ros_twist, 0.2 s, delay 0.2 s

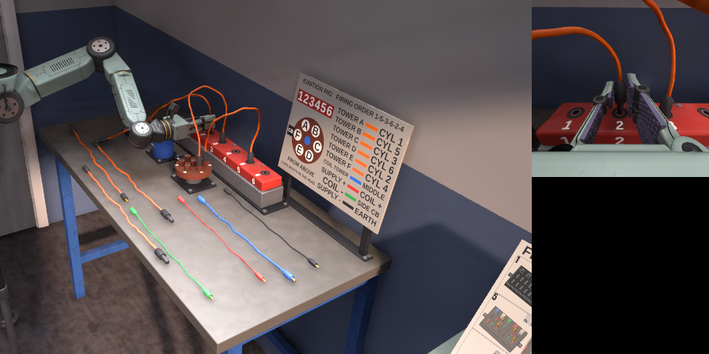R 823 -259 146, 100 10 0, 10 -100 0, 18. Base. Camera 75 -1790 909, 47 73 -50, 86 -51 7

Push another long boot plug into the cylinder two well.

twist: {linear: {x: 0.000, y: 0.000, z: 0.000}, angular: {x: 0.00, y: 0.00, z: 0.00}}
gripper: {position: 0.000}
cmd_vel: {linear: {x: 0.000, y: 0.000}, angular: {z: 0.00}}
